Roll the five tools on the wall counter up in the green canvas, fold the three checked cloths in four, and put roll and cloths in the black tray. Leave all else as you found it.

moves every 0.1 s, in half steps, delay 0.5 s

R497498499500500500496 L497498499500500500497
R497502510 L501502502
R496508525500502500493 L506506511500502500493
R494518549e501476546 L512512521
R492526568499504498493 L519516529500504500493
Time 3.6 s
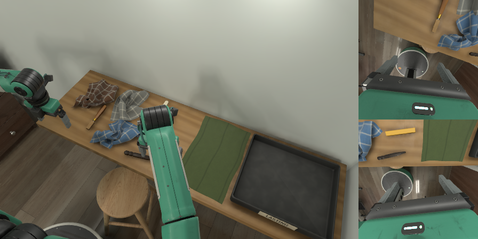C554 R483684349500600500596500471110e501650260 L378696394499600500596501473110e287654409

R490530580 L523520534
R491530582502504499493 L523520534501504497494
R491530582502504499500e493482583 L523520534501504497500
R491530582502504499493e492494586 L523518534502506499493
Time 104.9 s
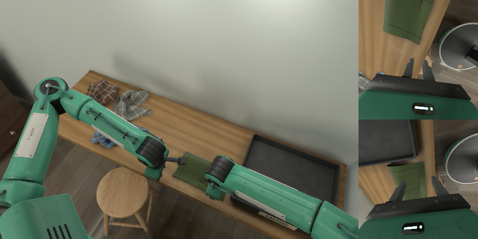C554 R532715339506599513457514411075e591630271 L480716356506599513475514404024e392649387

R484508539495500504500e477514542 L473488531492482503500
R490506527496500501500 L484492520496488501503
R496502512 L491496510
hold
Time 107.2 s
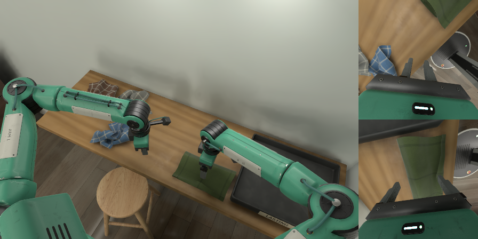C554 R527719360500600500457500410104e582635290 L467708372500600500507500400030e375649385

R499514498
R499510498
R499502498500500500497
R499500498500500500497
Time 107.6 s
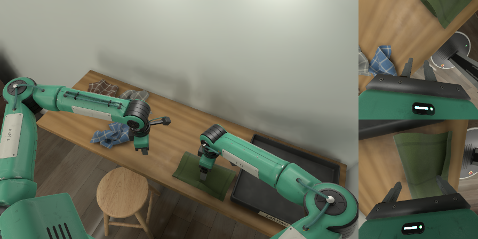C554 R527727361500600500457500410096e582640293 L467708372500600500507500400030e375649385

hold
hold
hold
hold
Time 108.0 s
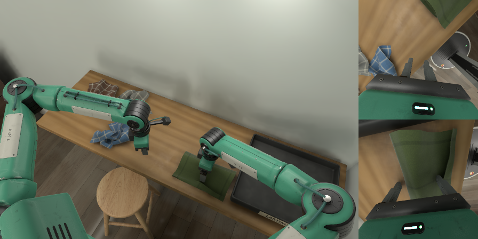C554 R527730361500600500457500410096e582641293 L467708372500600500507500400030e375649385

R499498496500500500495
hold
hold
hold
R501498497502500499495
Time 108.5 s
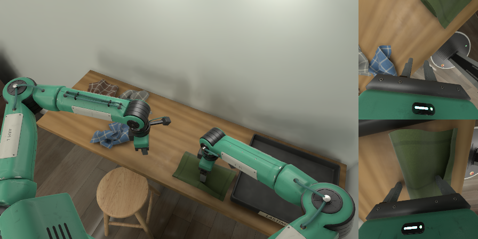C554 R527731361500600500457500410093e582641293 L467708372500600500507500400030e375649385

hold
R499498498500500500495
hold
R499498498500500500495
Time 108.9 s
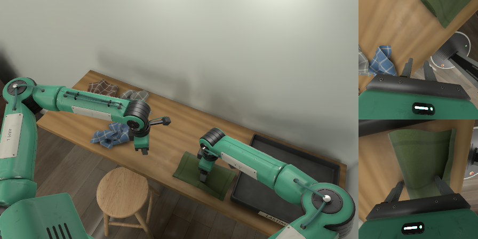C554 R527730361500600500457500410088e582641293 L467708372500600500507500400030e375649385

hold
R499498498500500500496
hold
hold
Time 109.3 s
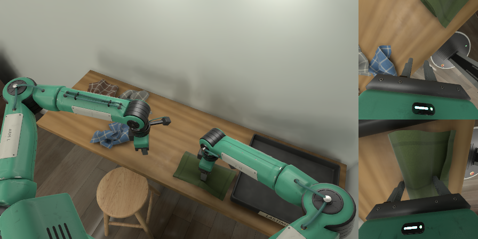C554 R527730360500600500457500410078e582641293 L467708372500600500507500400030e375649385

hold
R499498498500500500495
hold
R499500498500500500495
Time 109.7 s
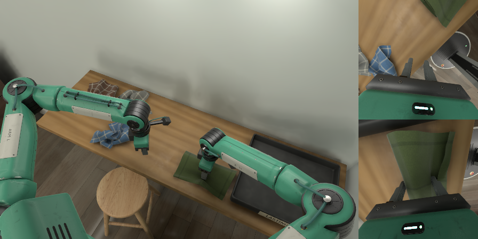C554 R527730360500600500457500410069e582641293 L467708372500600500507500400030e375649385

hold
hold
hold
R499500496500500500495
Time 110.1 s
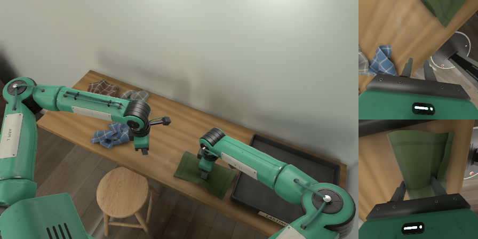C554 R527730360500600500457500410066e582641293 L467708372500600500507500400030e375649385

hold
hold
hold
hold
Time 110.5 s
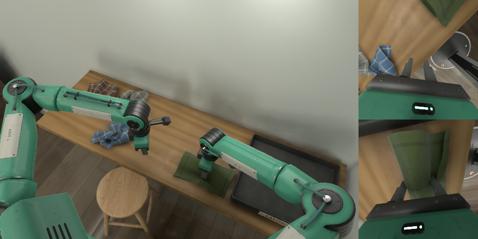C554 R527730361500600500457500410065e582641293 L467708372500600500507500400030e375649385

R501500496
hold
R499500496
hold
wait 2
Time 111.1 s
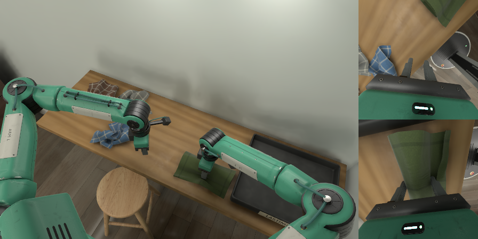C554 R527730360500600500457500410065e582641293 L467709372500600500507500400030e375649385

hold
hold
hold
hold
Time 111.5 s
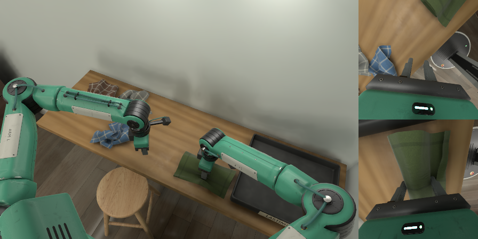C554 R527730360500600500457500410065e582641293 L467708372500600500507500400030e375649385

hold
hold
hold
hold
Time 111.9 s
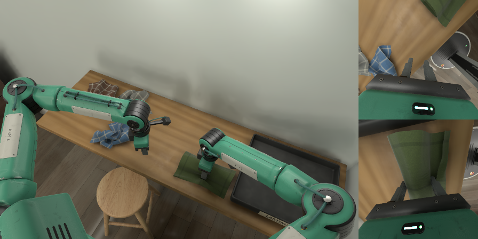C554 R527730360500600500457500410065e582641293 L467708372500600500507500400030e375649385

hold
hold
R499490498
R499480498
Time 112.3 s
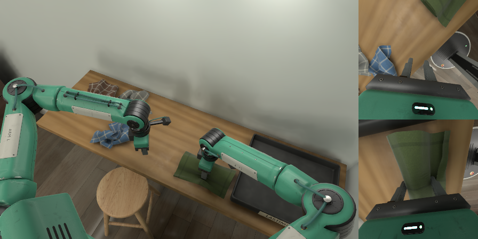C554 R527730360500600500457500410065e582641293 L467708372500600500507500400030e375649385

R498466501e497482497
R499458503e495478498
R498458505500500500495
R498460507500500500495
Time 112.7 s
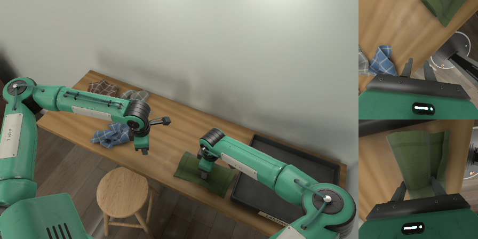C554 R527730360500600500457500410065e582641293 L467708372500600500507500400030e375649385

R498464507500492500495
R499470509500486500495
R499482504500490500495
R500492500500496500495
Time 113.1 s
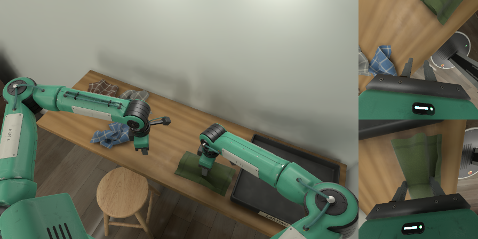C554 R527722361500600500457500410058e581636292 L467708372500600500507500400030e375649385

R499498498502500499495
R499500498502500499495
R499500498500500500495
R499498498500500500495
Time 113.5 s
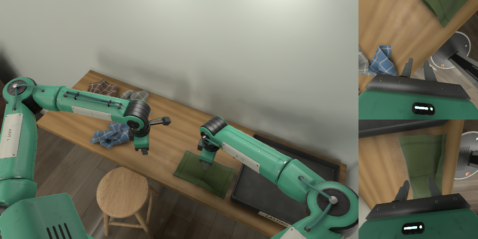C554 R526717363500600499462500407048e581635292 L467708372500600500507500400030e375649385

R499498498500500500495
R499498498500500500515
R502502495500502500500
R504506494500504500529
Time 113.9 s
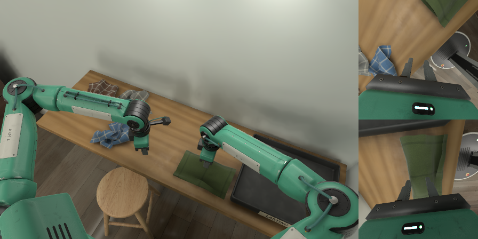C554 R526717363501600500463500407038e581634292 L467708372500600500507500400030e375649385

R506510492500506500500
R506512492500508500527
R504516492500508500500
R502520495500506500500
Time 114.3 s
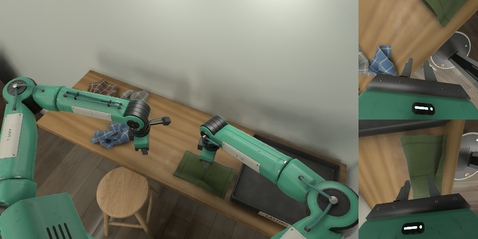C554 R526717363500600500463500407050e581634292 L467708372500600500507500400030e375649385

R503522497
R501524497
R499526498
R499528498
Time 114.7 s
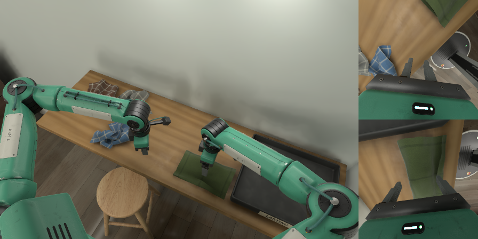C554 R528719362500600500458500409098e582635291 L467708372500600500507500400030e375649385

R499528498
R499524498
R499518498
R499512498
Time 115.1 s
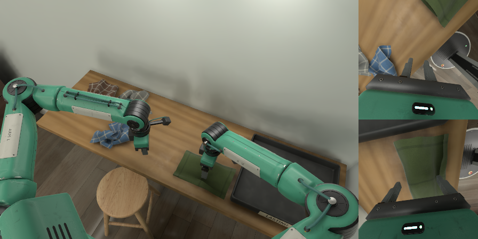C554 R528725361500600500457500410098e582639292 L467708372500600500507500400030e375649385

hold
hold
hold
hold
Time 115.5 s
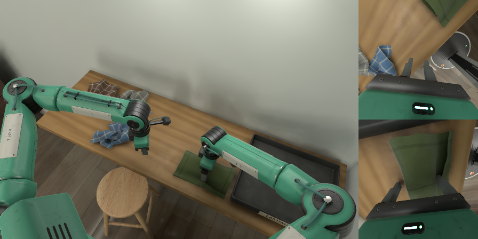C554 R528730361500600500457500410098e582641293 L467708372500600500507500400030e375649385

R499498498500500500492
hold
hold
hold
R499498498500500500491
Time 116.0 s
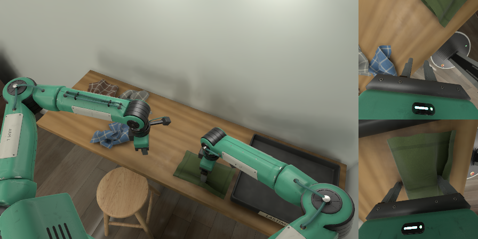C554 R528731361500600500457500410098e582642293 L467708372500600500507500400030e375649385

hold
hold
hold
R499500496502500499490
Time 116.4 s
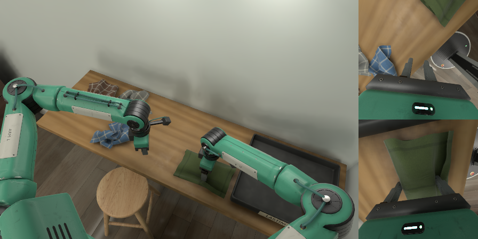C554 R528731361500600500457500410090e582642293 L467708372500600500507500400030e375649385

R499500496502500499490
hold
hold
R499498498500500500493
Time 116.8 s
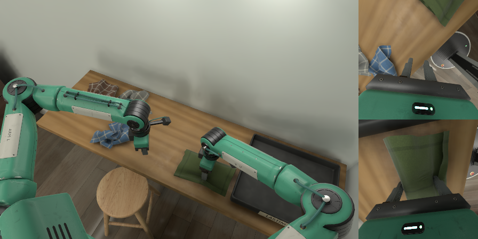C554 R528731361500600499457500410081e582642293 L467708372500600500507500400030e375649385

hold
hold
hold
R499498496500500500490
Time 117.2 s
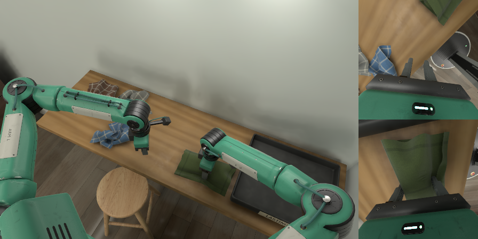C554 R528731361500600500457500410071e582642293 L467708372500600500507500400030e375649385

hold
hold
R501500497500500500492
hold
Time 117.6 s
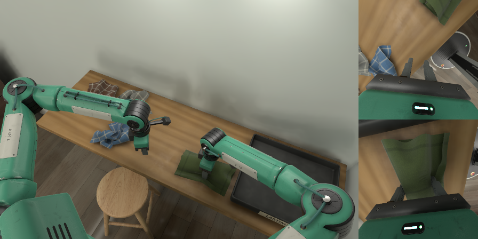C554 R528731361500600500457500410066e582642293 L467708372500600500507500400030e375649385

hold
hold
R499498498500500500490
R499498498500500500490
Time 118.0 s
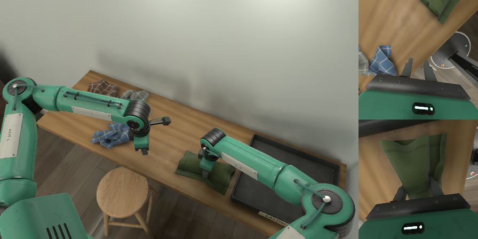C554 R528731361500600500457500410049e582642293 L467708372500600500507500400030e375649385

R499498496500500500490
hold
hold
hold
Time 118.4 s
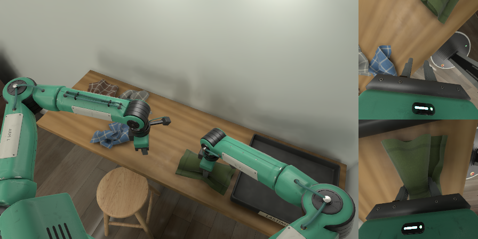C554 R528731361500600500457500410043e582642293 L467708372500600500507500400030e375649385

hold
hold
R499500496
hold
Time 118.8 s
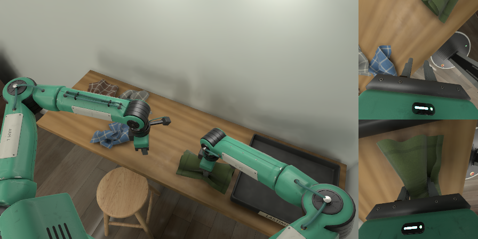C554 R528731361500600500457500410041e582642293 L467708372500600500507500400030e375649385

hold
hold
R499500496
hold
hold
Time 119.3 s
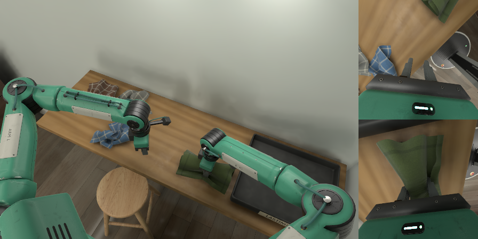C554 R528731361500600500457500410041e582642293 L467708372500600500507500400030e375649385

hold
R499498498
R499494498
R499490498
R499484498
R498478501e497488499
R498478501500500500490e496484499
R498474501500500500490
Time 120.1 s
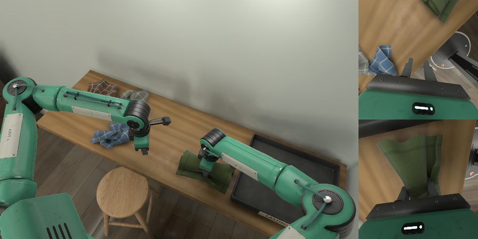C554 R528731360500600500457500410041e582642293 L467709372500600500507500400030e375649385

R498468501500500500490
R497464503501500502490
R498458505501500502490
R498460507500496500490
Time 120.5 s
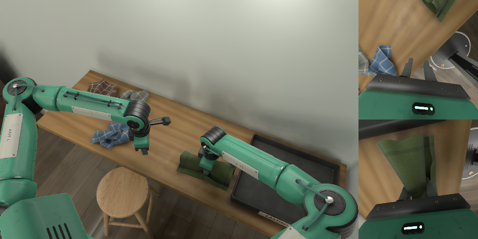C554 R527728361500600500457500410035e582640292 L467709372500600500507500400030e375649385

R496464508502490499490
R495470510500482500500
R496472514500476500500
R498476518500474500500
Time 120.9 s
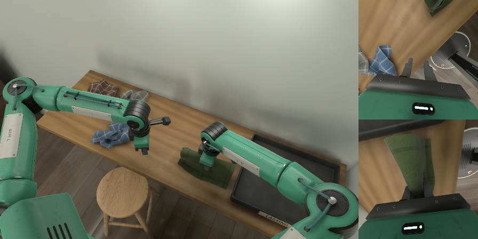C554 R527720362500600500457499410025e582636291 L467708372500600500507500400030e375649385

R498478518500472500500
R498478518500472500500
R498480518500472500500
R500484519500474500500
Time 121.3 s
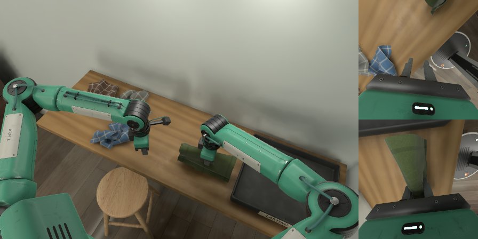C554 R526715364500600500465500406025e581634291 L467708372500600500507500400030e375649385

R500486517500472500500
R501490515502472499500
R500494513502472499500
R502496512500474500500e491504512
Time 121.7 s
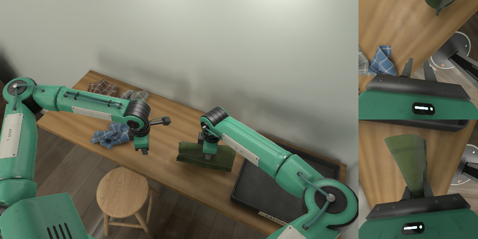C554 R526711368500600500485500401025e579634293 L467708372500600500507500400030e375649385

R501496510500472500500
R501496510500472500500
R501498510500472500500
R503498509500474500500
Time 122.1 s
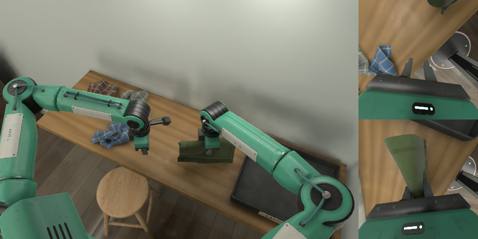C554 R526709372500600500508500400025e578636296 L467708372500600500507500400030e375649385

R503498508500474500500
R503498508500472500500
R501498508500472500500
R501498508500472500500
